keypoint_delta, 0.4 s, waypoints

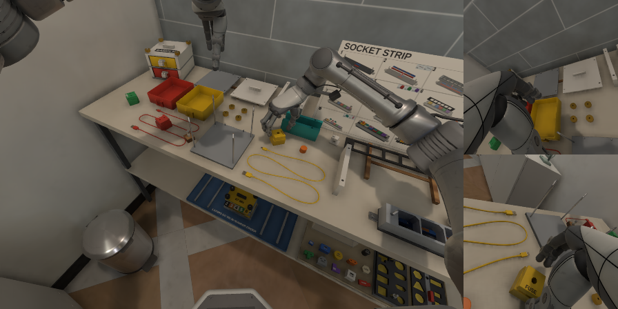R 166 457 517, 0 100 0, -97 0 -24, 60, tips 12 12 134, 25 89 136, 7 89 136, -11 43 71. L -36 226 559, 0 100 0, 3 0 -100, 104, tips 9 10 133, 25 -112 135, 7 -113 135, -11 -113 131. Base. Camera 1364, 0 75 66, 100 0 0

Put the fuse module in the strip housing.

R499516500479501494523501504t501518498i500489499m500489498r500501497 L500500500 B500500500
